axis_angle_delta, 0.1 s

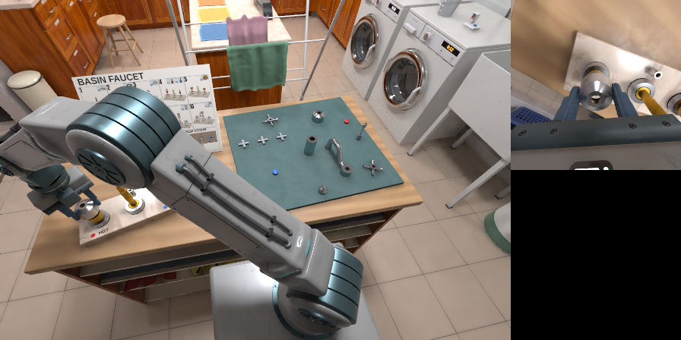R 372 528 108, 0 0 -100, 63 -77 0, 47. Base. Camera -4 137 682, 58 -11 -80, -19 -98 0

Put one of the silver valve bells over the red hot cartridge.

position: 0.0 0.0 -0.6; gripper: 3.7
base: 0.0 0.0 0.0
